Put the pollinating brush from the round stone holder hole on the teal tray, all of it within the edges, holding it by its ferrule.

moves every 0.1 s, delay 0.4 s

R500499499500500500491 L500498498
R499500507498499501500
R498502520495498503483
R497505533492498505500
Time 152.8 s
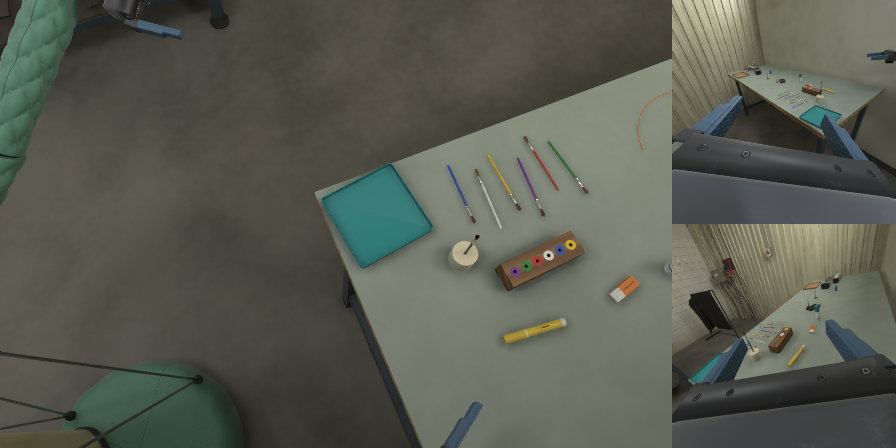C570 R560692247560507580580501440110e414732170 L440679418596507474473530409110e327724333

R495507542490498506487 L499499499
R494508546489497507500
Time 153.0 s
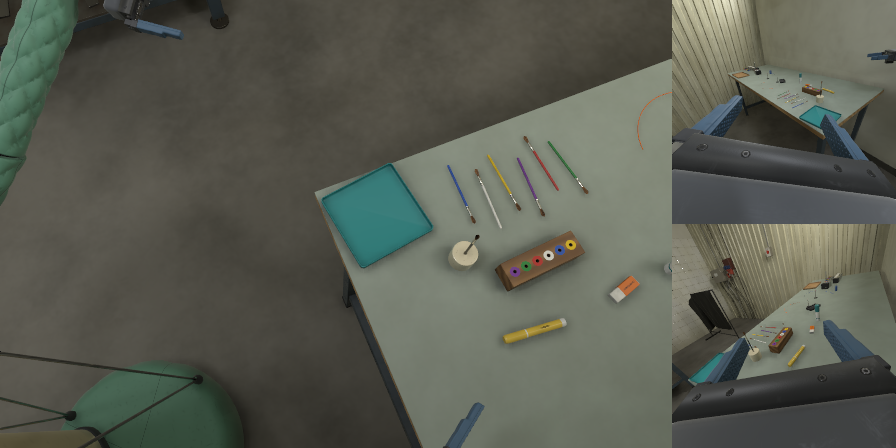C570 R560692249560509580580500440101e415732170 L440679418596507474473530409110e327724333

R493509545488497507487
R493509546488497507500
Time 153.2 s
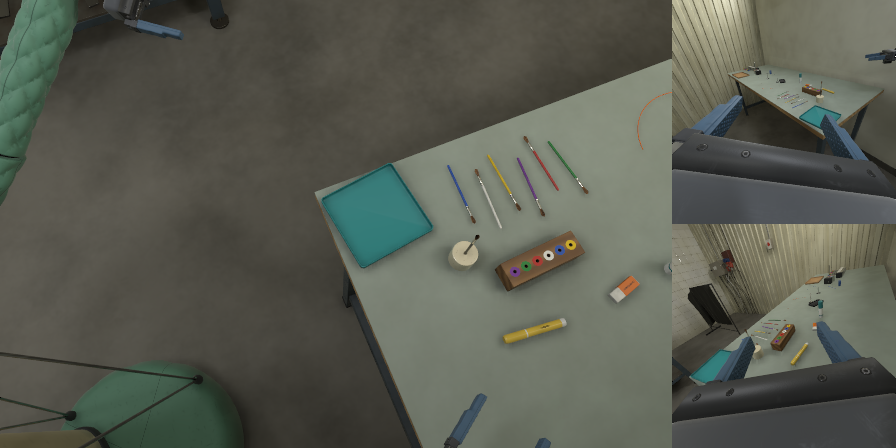C570 R560694256558515580581500441087e417732174 L440679418596507474473530409110e327724333

R493510546489496507486
R494512544489496507500e522494529
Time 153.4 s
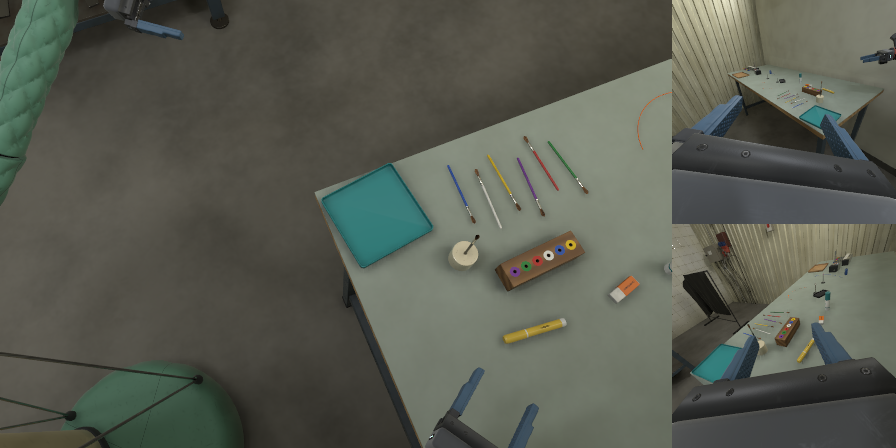C570 R559696267555525580582499443074e421732181 L440679418596507474473530409110e327724333

R494514544488497507500e523493529
R495515543487497507500 L500498498
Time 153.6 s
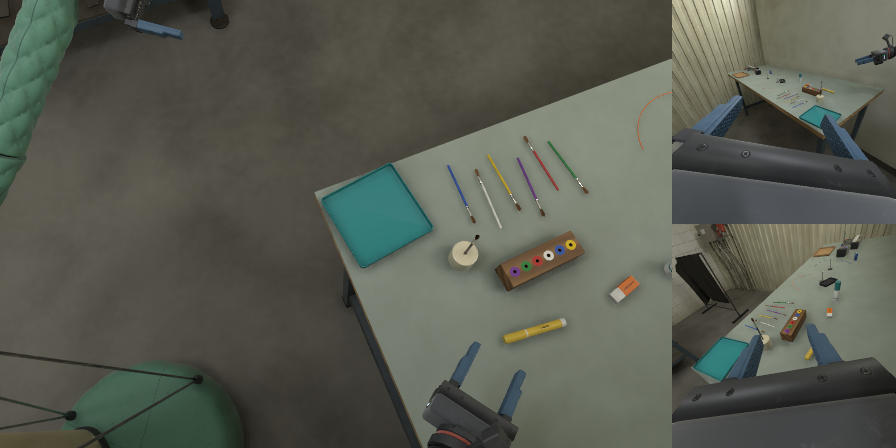C570 R558698275553533578583499445061e422731185 L440679418596507474473530409110e327724333

R496516543487496508500
R497517538487496508500
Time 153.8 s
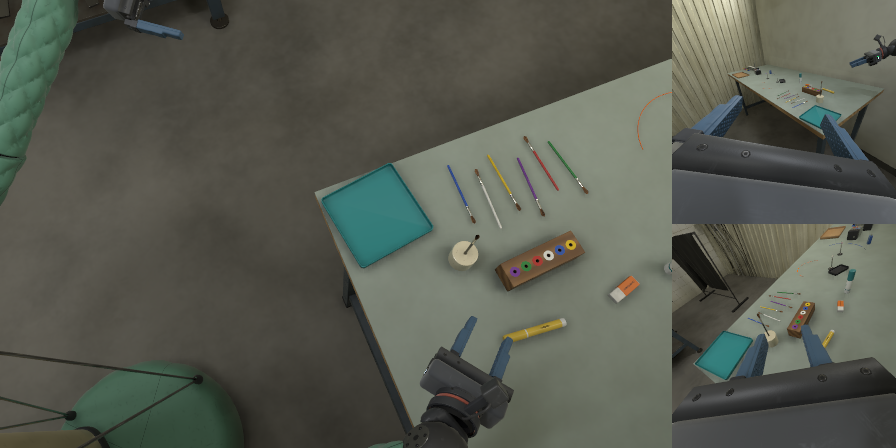C570 R557701288547544576585499448047e428730195 L440679418596507474473530409110e327724333

R499518530488496507500
R501515521490497506500e524489517
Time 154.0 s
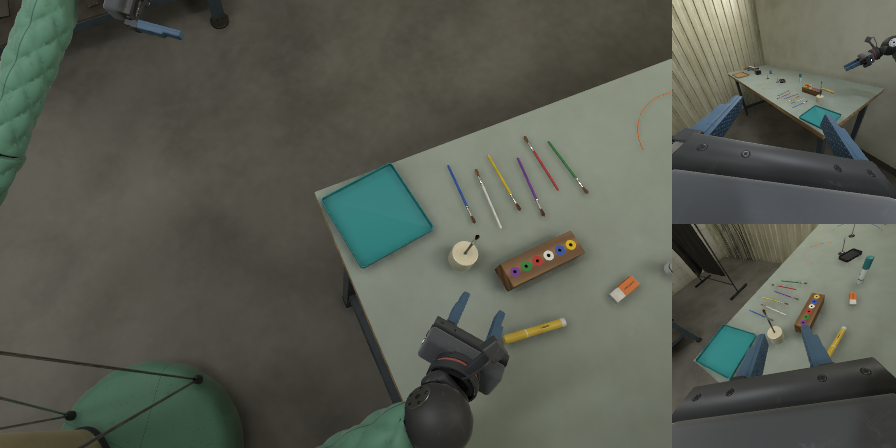C570 R556705298543554572586498450047e433728201 L440679418596507474473530409110e327724333

R502510512492498504500
R501505505495499503500
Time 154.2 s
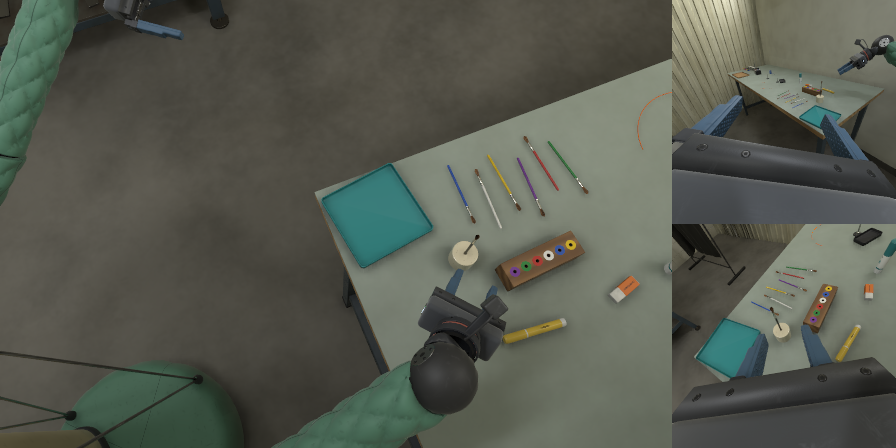C570 R555709307537563568588499453047e438726208 L440679418596507474473530409110e327724333

hold
L499498499
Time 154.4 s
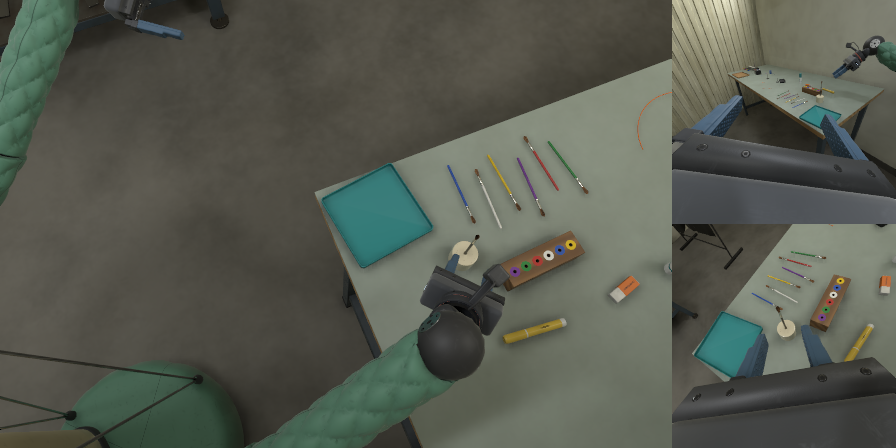C570 R556713312532570563589500455047e442724211 L440679418596507474473530409110e327724333

hold
R500499499
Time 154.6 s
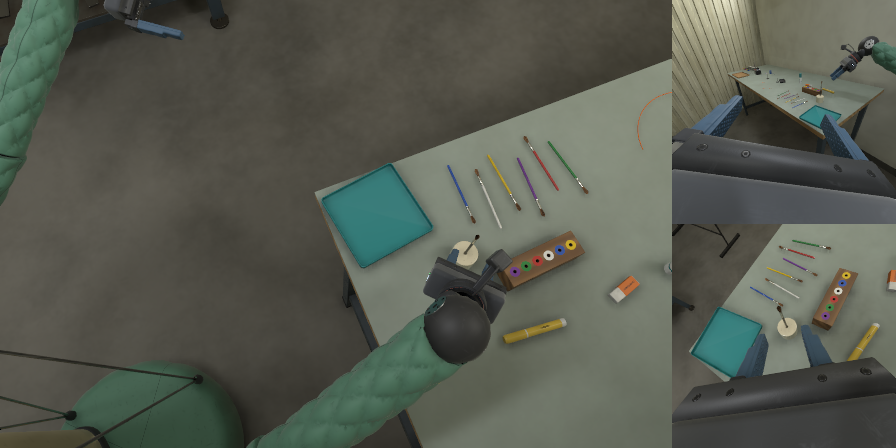C570 R556715314530574561590500456047e445723213 L440679418596507474473530409110e327724333

hold
hold
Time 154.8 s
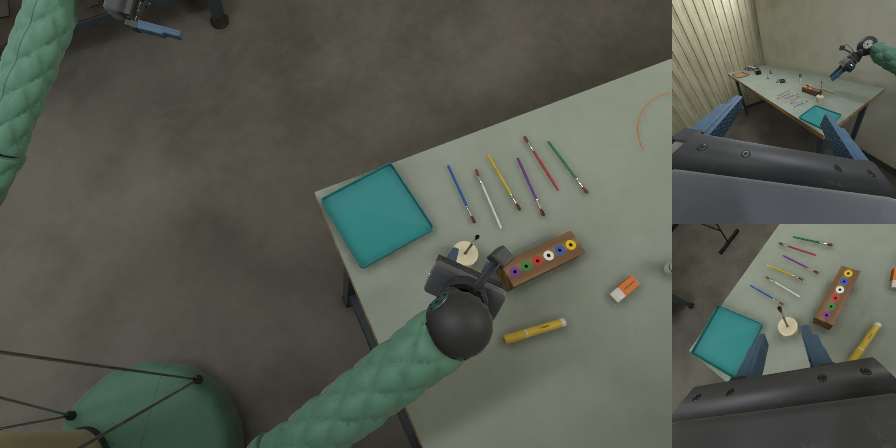C570 R556715314530574560590500456047e445723213 L440679418596507474473530409110e327724333

hold
hold
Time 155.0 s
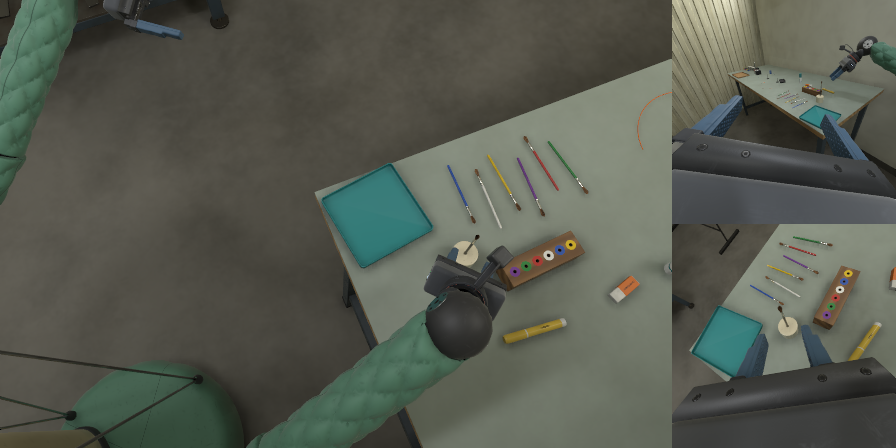C570 R556715314530574561590500456047e445723213 L440679418596507474473530409110e327724333

R504510508500500500493
R509521519500499500486
R511524523
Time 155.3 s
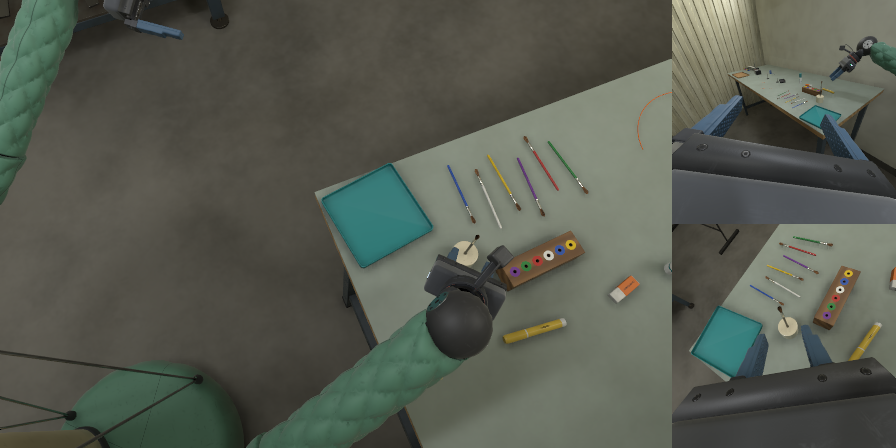C570 R556715314530574561590500456047e445723213 L440679418596507474473530409110e327724333

R510521520500500499488
R507514514e508495509
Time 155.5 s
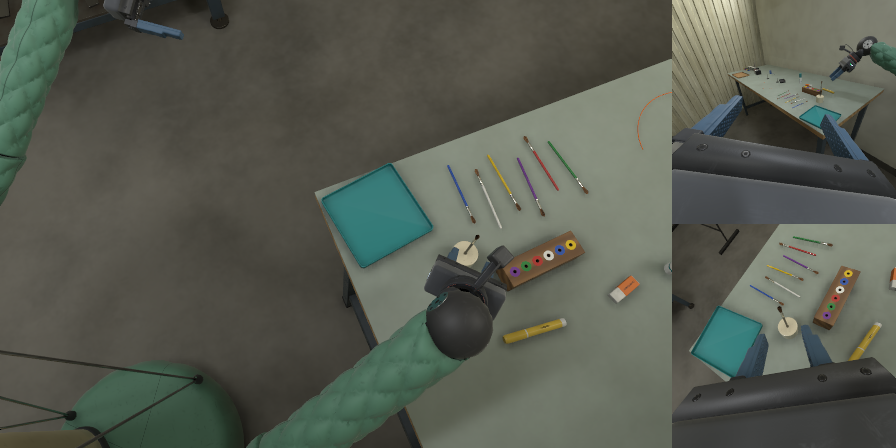C570 R557717316530574561590500456047e445722214 L440679418596507474473530409110e327724333

R503506507500501500468e507496505
R500501502e504497504
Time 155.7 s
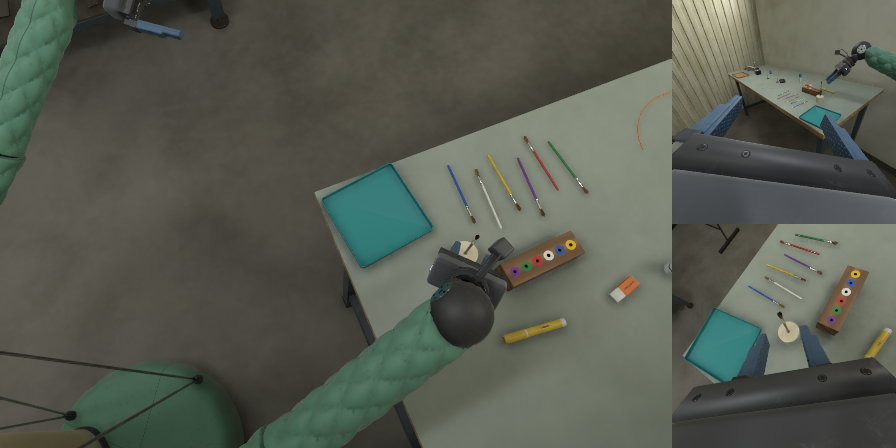C570 R559721320529574561590500456034e446722215 L440679418596507474473530409110e327724333

R499499500501500500500e503498504
hold
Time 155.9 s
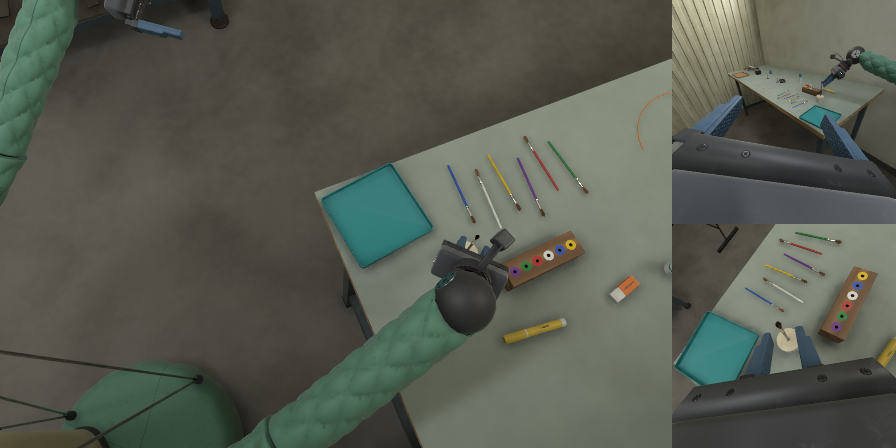C570 R562727325530574560590500456032e448720218 L440679419596507474473530409110e327724333

R500497499
R500491499
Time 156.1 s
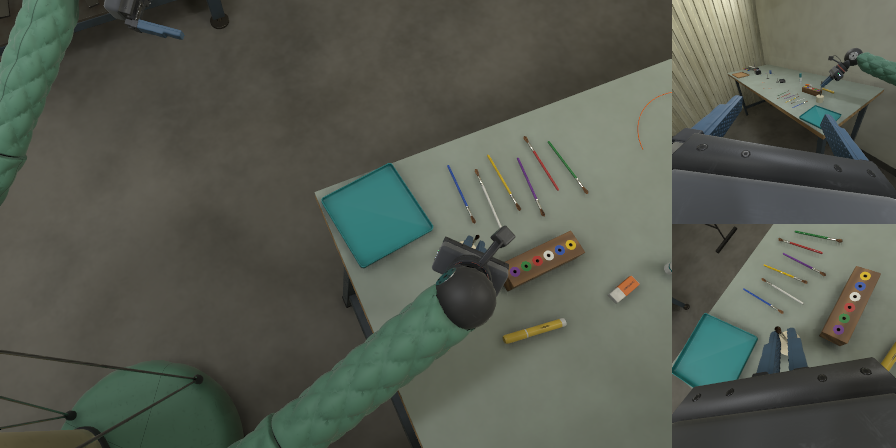C570 R562727326530574560590500456003e448720219 L440679418596507474473530409110e327724333

R500482499
R499472499
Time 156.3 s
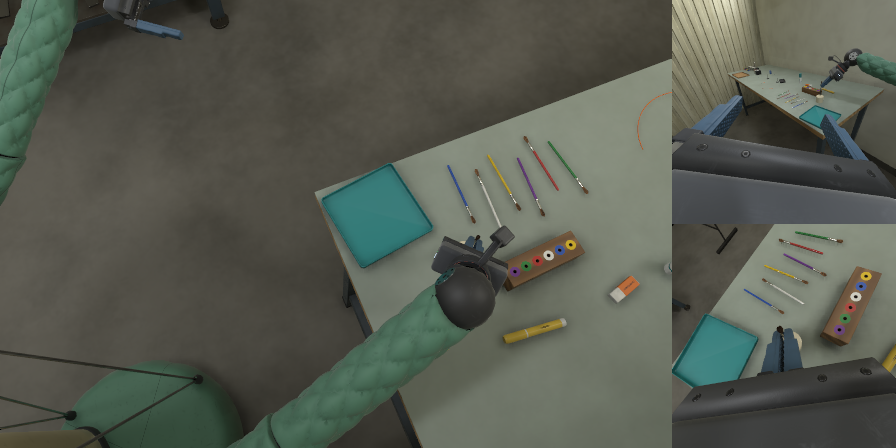C570 R562727326530574561590500456003e448720219 L440679418596507474473530409110e327724333

R498467499499499498500
R495473500495493491500e515495495
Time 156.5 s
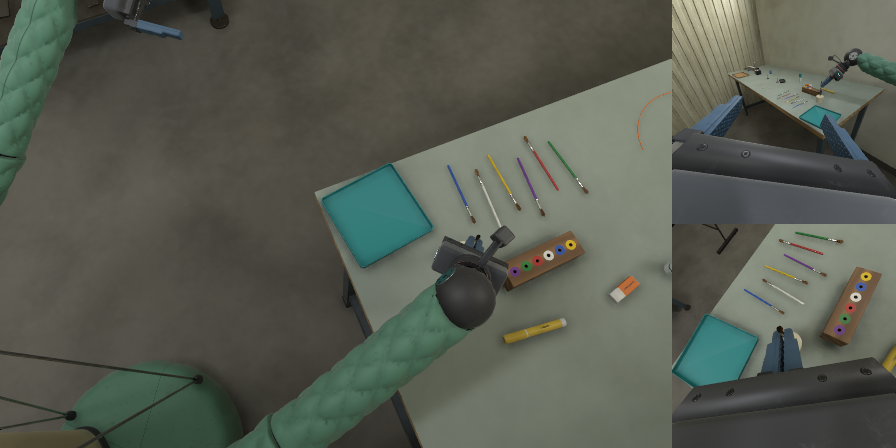C570 R562727326530574561590500456003e448720219 L440679418596507474473530409110e327724333

R490482502491486482500e518498482
R484490504486479475500e519500474
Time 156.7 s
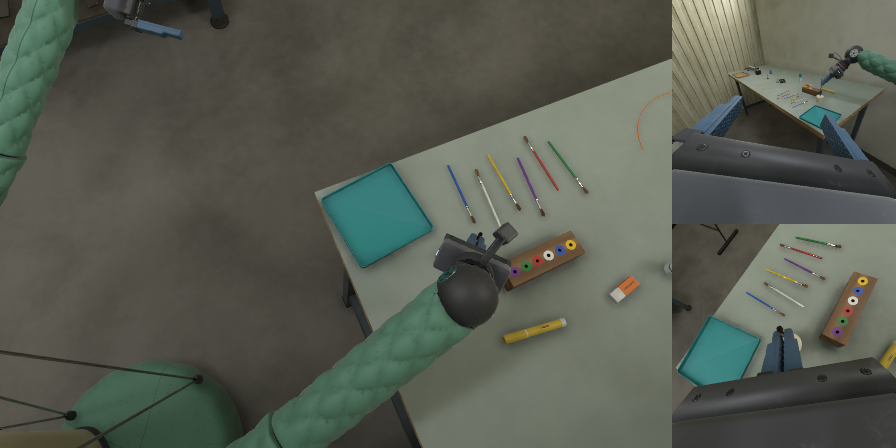C570 R562720326530574561590500456003e449719220 L440679418596507474473530409110e327724333

R478496507482476471500e520499471
R473501509480475470500e521497472
